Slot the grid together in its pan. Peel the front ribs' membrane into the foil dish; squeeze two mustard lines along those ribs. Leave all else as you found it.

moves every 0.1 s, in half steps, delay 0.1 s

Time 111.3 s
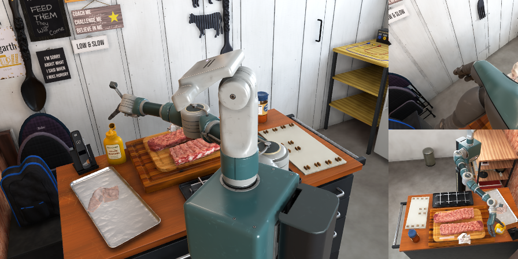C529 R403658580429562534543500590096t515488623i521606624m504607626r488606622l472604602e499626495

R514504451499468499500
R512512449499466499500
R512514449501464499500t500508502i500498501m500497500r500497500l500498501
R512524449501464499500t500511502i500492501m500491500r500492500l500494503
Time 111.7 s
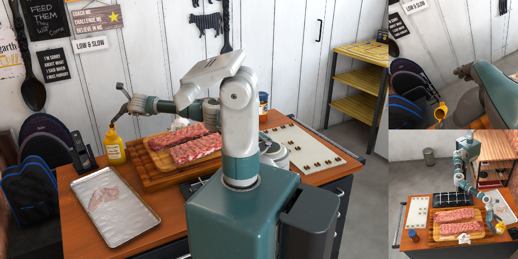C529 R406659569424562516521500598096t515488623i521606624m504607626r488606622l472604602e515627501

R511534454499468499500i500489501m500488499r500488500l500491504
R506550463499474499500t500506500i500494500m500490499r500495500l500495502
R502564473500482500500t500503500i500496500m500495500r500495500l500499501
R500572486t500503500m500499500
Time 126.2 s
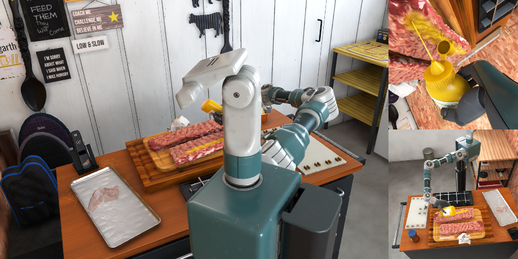C529 R514662569416509553461558429043t515516624i521574625m504574625r488573621l473569609e589618486

hold
R507496499t498524495i500486498
R514496503t498520496i500488498m500492498r501497500
R518496505t497518497i500490498m500493498
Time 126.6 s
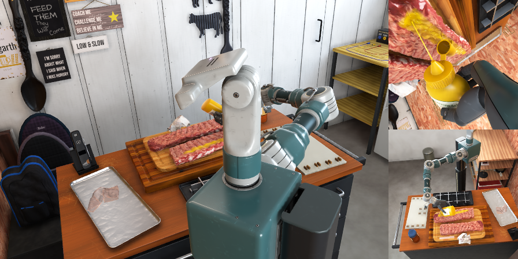C529 R516662570416509553461559429043t515516624i521574626m504574625r488573621l473569609e589618486

R515496505t497516497r500498500
R511496500t497514498i500491499m500494499
R506496503t497513498
R497496520t498513498
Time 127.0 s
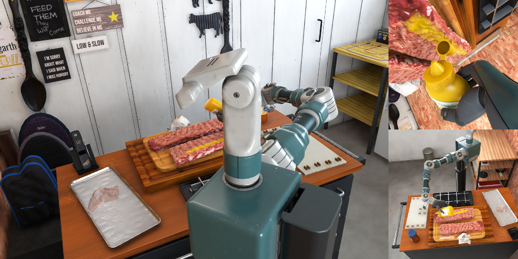C529 R518662571416509553461559429044t514515624i521574626m504574625r488573622l473569609e589618486

R487498535t498512498i500492498
R481500544
R482498539
R490496521
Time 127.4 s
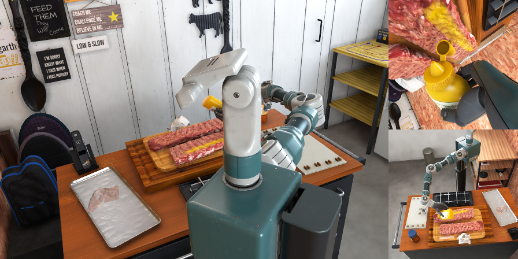C529 R515662581416509553461559429044t514515624i522574626m504574626r488573622l473569609e579627493

Ri499493499m500495499
hold
hold
hold
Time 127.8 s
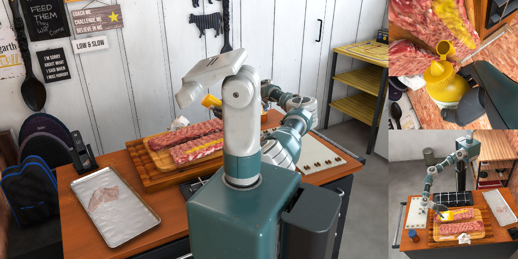C529 R515661582416509553461559429044t514515624i521574626m504574626r488573622l473569609e578628493

Rt499512499m500495498
hold
R499498493
hold
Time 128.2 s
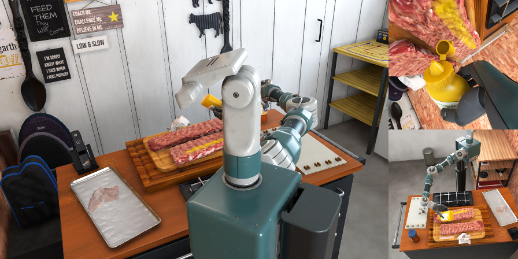C529 R515662582416509553461559429044t515515624i521574626m504574625r488573622l473569609e578628493

hold
hold
R485496487t499518497i500489498m500493498r501497499
R469496480t500527494i500484497m500491498r501496499
R464496477t500528494m500490498
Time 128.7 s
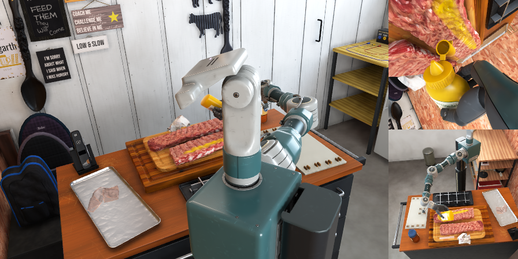C529 R513662581416509553461559429044t515515624i521574626m504574625r488573622l473569609e578628493

R466496477
R465496475i499484496
R464496477
R465496478
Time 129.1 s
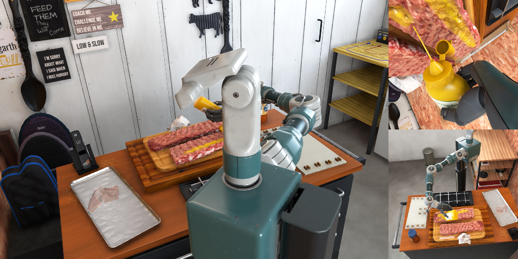C529 R505662577416509553461559429043t515516624i521574626m504574625r488573622l473569609e580626492

R465496478
R465496475
R465496475
R466496477
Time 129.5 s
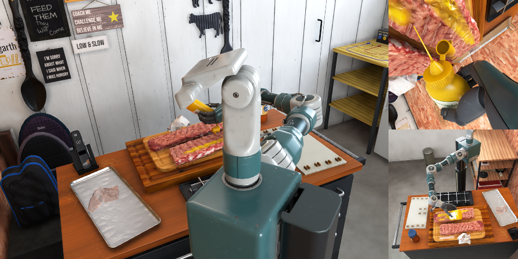C529 R496662573416508553461559429043t515516624i521574626m503574625r488573622l473569609e581626492

R464496477
R464496477
R465496475
R466496477
